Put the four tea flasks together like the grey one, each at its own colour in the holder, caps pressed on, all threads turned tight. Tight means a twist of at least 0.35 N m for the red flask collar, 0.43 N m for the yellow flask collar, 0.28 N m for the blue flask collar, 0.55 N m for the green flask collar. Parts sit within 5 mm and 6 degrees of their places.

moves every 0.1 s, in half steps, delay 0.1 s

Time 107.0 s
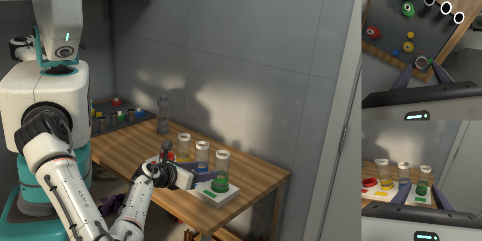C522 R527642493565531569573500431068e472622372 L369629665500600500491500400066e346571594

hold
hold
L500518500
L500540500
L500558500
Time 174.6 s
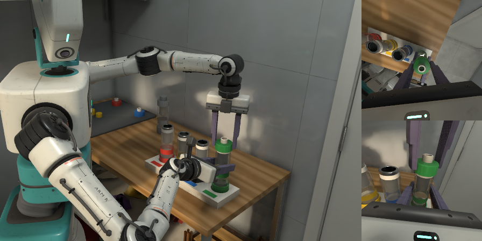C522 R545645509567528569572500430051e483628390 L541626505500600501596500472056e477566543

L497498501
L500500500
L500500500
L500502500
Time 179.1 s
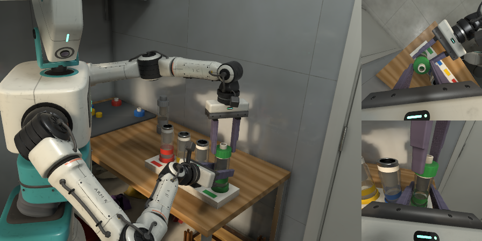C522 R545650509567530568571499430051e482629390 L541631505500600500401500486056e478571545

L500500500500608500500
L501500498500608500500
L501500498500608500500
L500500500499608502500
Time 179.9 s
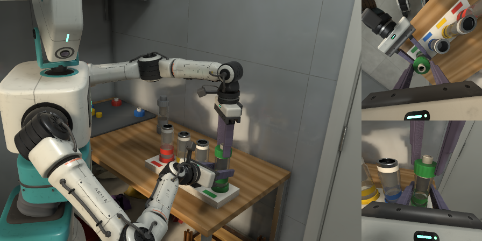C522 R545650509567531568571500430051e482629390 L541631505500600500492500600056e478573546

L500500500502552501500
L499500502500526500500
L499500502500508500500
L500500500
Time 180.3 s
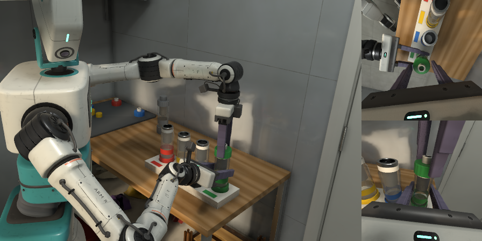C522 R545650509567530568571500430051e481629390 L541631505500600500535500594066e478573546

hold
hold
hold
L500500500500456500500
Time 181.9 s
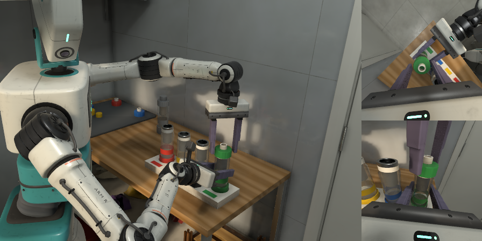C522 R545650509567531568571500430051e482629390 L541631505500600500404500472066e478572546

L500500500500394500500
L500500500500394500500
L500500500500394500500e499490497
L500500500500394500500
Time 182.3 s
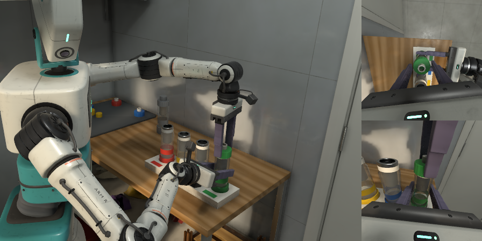C522 R545650509567530568571500430051e482629390 L541631505500600500453500412066e478571545

L500500500500394500500
L500502500500394500500
L502500501500394500500
L500500500500396500500
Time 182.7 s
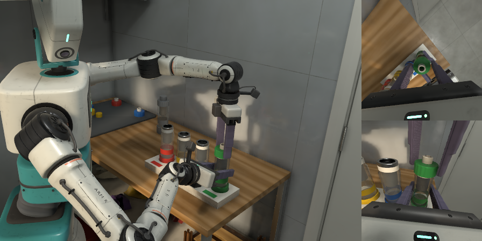C522 R545650509567530568571500430051e482629390 L541631505500600500531500405066e478570545

L500500500500396500500
L500500500500394500500
L500500500500394500500
L500500500500394500500
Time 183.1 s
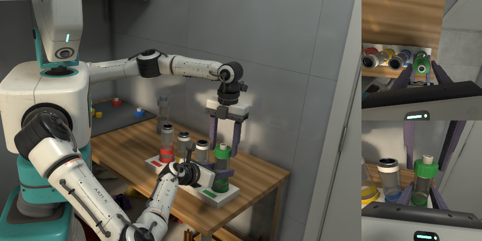C522 R545650509567530568571500430051e482629390 L541631505500600500590500455066e478569545

L500500500500394500500
L500500500500394500500
L500500500500400500478
L500502500500422500500
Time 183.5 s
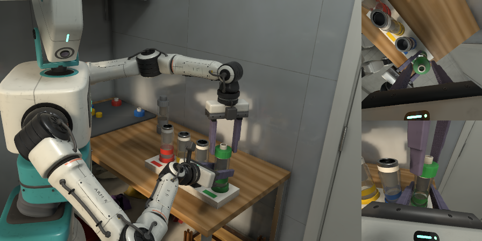C522 R545650509567530568571500430051e482629390 L541631505500600500595500533066e478568545

L500502500500448500500
L500500500500474500500
hold
hold
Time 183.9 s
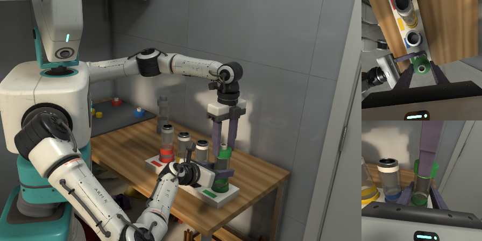C522 R545650509567530568571500430051e482629390 L541631505500600500579500562056e477568545

L500500500499500502500
hold
hold
L500500500500544500500
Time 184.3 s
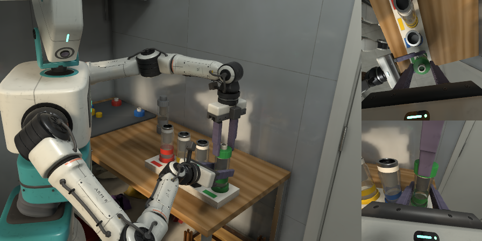C522 R545650509567531568571500430051e482629390 L541631505500600500579500562055e478568545

L500500500500588500500
L500500500500604500500
L500500500500606500500
L500500500500606500500
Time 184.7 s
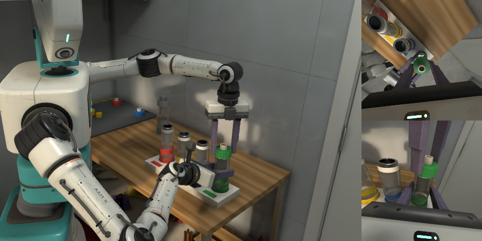C522 R545650509567530568571500430051e482629390 L541632505500600500600500505055e478569545

L500500500500606500500
L500500500502606501500
L500500500502606501500
L499500502500606500500
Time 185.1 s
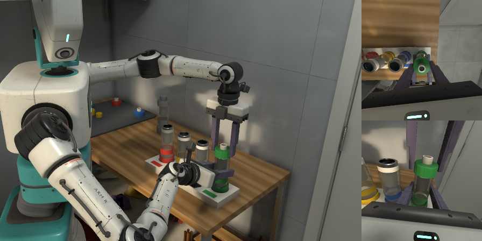C522 R545650509567530568571500430051e481630390 L541632505500600500573500432055e478570545

L499500502500606500500
L502500501501606498500
L502500501503606499500
L502500501503606499500
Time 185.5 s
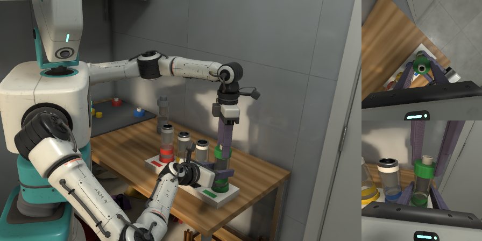C522 R545650509567530568571500430051e481630390 L541632505500600499502499400055e478571545

L502500501501606498500
L502500501501606498500
L500500500501606498500
L500500500501606498500
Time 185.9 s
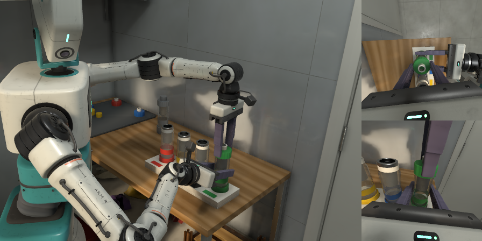C522 R545650509567530568571500430051e481630390 L541632505500600499430499429055e478571545

L500500500501606498500
L502500501501606498500
L502500501500606500500
L502500501500606500500
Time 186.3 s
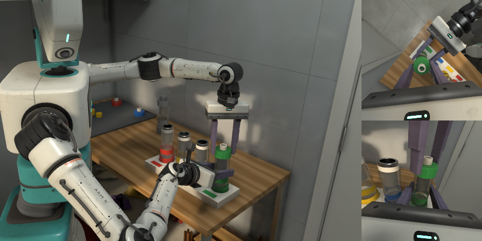C522 R545650509567530568571499430051e481630390 L541632505500600500400500500055e478572545

L500500500501606498500
L500500500499606497500
L501500498500606500500
L501500498500606500500
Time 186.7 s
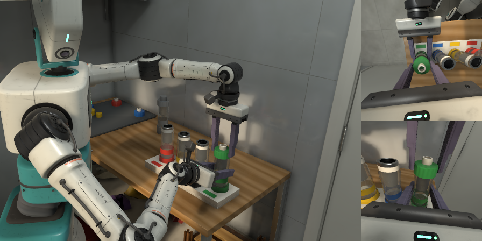C522 R545650509567530568571499430051e482630390 L541632505500600500430500572055e478573546

L501500498500606500500
L500500500498606499500
L500500500498602499511
L500500500500580500500
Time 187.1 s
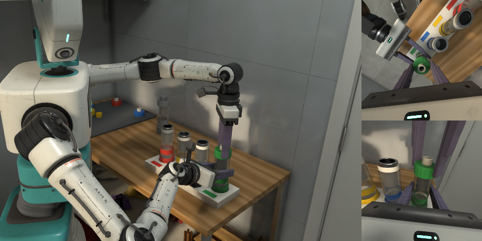C522 R545650509567531568571499430051e482629390 L541632505500600500502500600055e478573545

L500500500500552500500
L500500500500526500500
hold
hold
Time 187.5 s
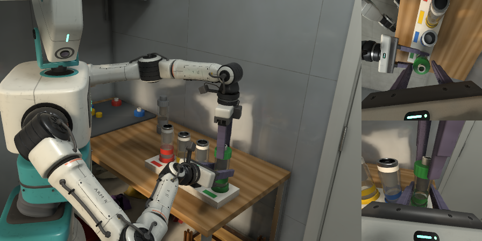C522 R545650509567530568571500430051e482629390 L541632505500600500535500594066e478573546

hold
hold
L501500498500456500500
L501500498500412500500
L500500500500396500500
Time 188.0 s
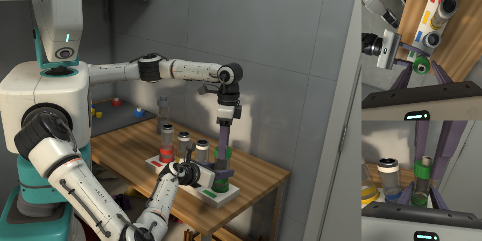C522 R545650509567530568571500430051e482629390 L541632505500600500513500599066e478573545

L499500502500394500500
L502500501498394499500
L502500501498394499500
L500500500500394500500
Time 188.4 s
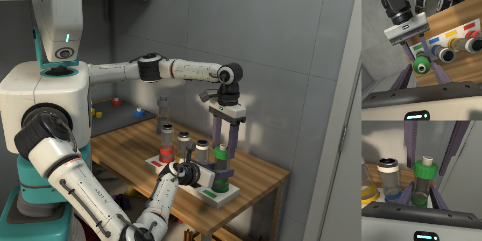C522 R545650509567530568571500430051e482629390 L541632505500600500439500579066e478573545

L500500500500394500500
L500500500500394500500
L499500502500394500500
L500500500500396500500
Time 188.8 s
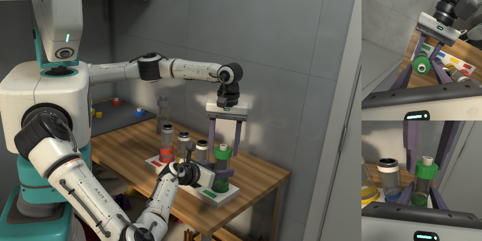C522 R545650509567530568571500430051e482629390 L541632505500600500401500511066e478573546

L500500500500396500500
L500500500500394500500
L500500500500394500500
L500500500500394500500
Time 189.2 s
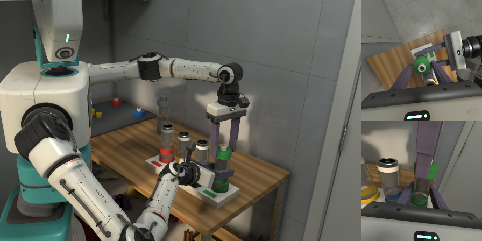C522 R545650509567530568571500430051e482629390 L541632505500600500423500437066e478572545

L500500500500394500500e497492501
L500500500500394500500
L500500500500394500500
L500500500501394498500
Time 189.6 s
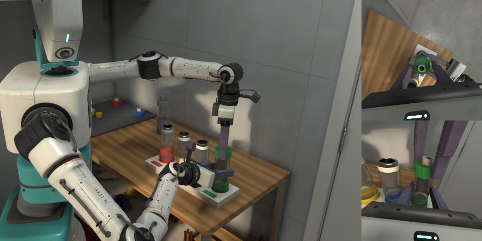C522 R545650509567530568571500430051e482629390 L541632505500600500491500400066e478571545

L500500500501396498500
L500500500500396500500
L502500501500394500500
L500500500500394500500
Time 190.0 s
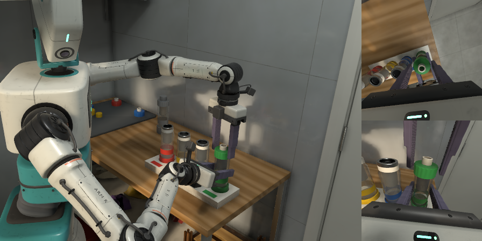C522 R545650509567530568571500430051e482629390 L541632505500600500565500424066e478570545

L500500500500394500500
L500500500500394500500
L500500500500394500500
L500500500500396500500
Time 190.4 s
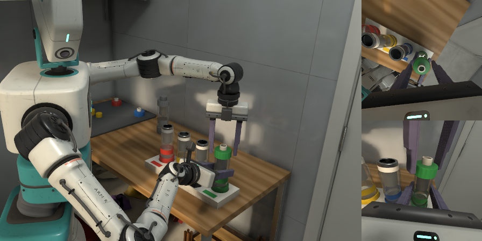C522 R545650509567530568571500430051e482629390 L541632505500600500600500494066e478570545

L500500500500400500478
L500500500500420500500
L500500500500448500500
L500500500500474500500
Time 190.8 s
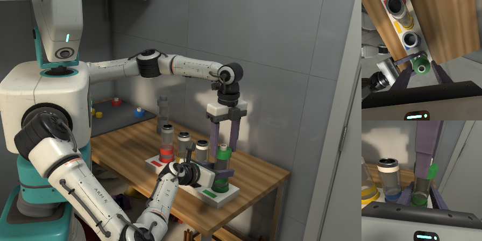C522 R545650509567530568571500430051e482629390 L541632505500600500583500556066e478569545

hold
hold
hold
hold
L500502500500546500500
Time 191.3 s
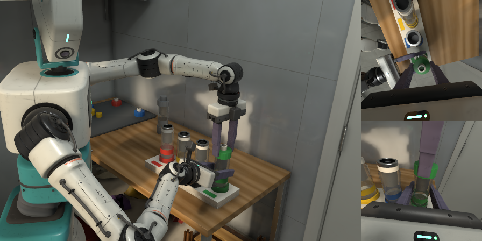C522 R545650509567531568571500430051e482629390 L541632505500600500579500562056e478569545

L500502500500592500500
L500502500500608500500
L500502500500608500500
L500502500500608500500
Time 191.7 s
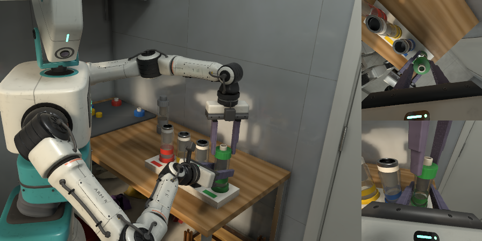C522 R545650509567530568571500430051e482630390 L541632505500600500600500503056e478569545

L500502500500608500500
L500502500500608500500
L500502500500608500500
L500502500500608500500
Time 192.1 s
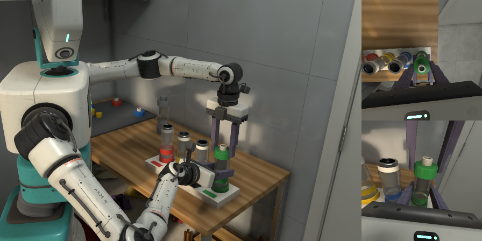C522 R545650509567530568571500430051e481630390 L541632505500600500571500429056e478570545

L500502500500610500500
L500502500500610500500
L500500500500608500500
L500500500502608501500
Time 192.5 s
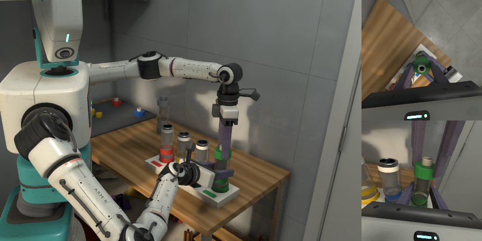C522 R545650509567530568571500430051e481630390 L541632505500600500496500400056e478571546

L502502501500608500500
L500502500500608500500
L500500500500610500500
L500500500501610498500
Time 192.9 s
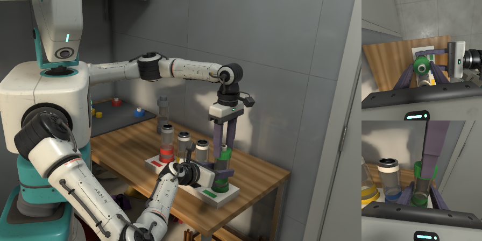C522 R545650509567530568571500430051e482630390 L541633505500600500425500434056e478572546

L502500501501608498500
L502500501500608500500
L502500501500608500500
L500500500501608498500
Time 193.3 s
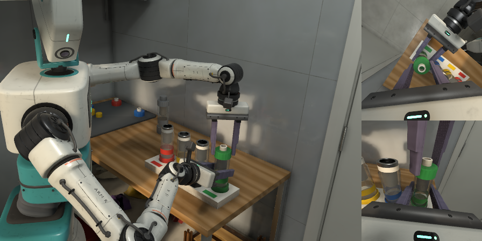C522 R545650509567531568571500430051e482629390 L541633505499600499400500510056e478573545

L500500500501610498500
L502500501500610500500
L502500501500608500500
L500500500501608498500
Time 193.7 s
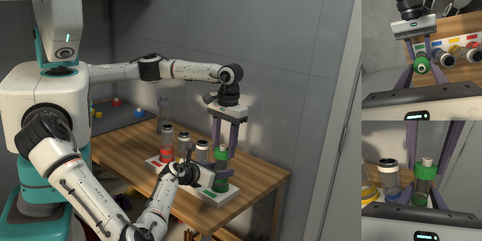C522 R545650509567531568571500430051e482630390 L541633505499600500439500579056e478573545

L500502500501612498500
R499500502500496500500 L500500500500476500500
hold
hold
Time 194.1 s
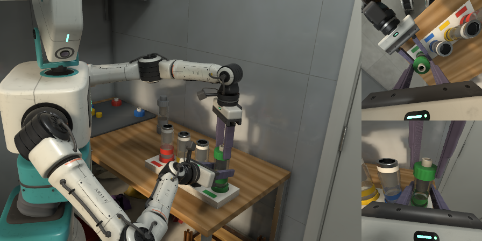C522 R545650509567531568571500430052e482630391 L541633505500600500463500593056e478573546

hold
hold
L502500501499506502500
L500500500499518502500
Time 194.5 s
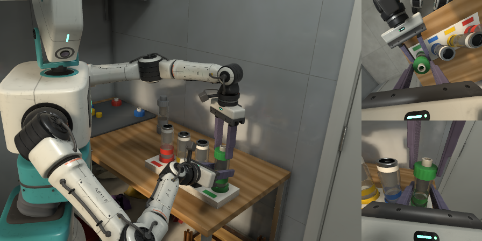C522 R545650509567531568571500430051e482629390 L541633505500600500455500589055e478573545

L499500502500516500500
hold
hold
L499500502502508501516
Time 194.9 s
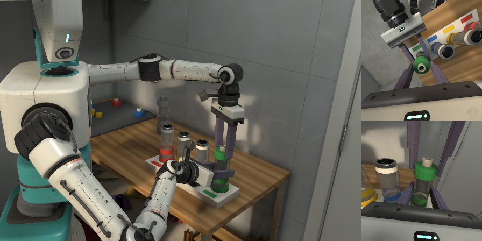C522 R546650509570531564568500426051e481631392 L541633505500600499459501591055e478573545

hold
hold
hold
hold
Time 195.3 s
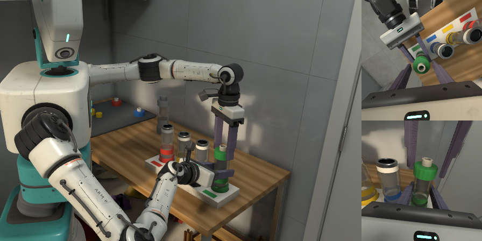C522 R545650509568531566570500428051e481630391 L541633505500600500462500592071e478573545

hold
L497474501500498500500
L492448502500494500500
L482438513500488500500
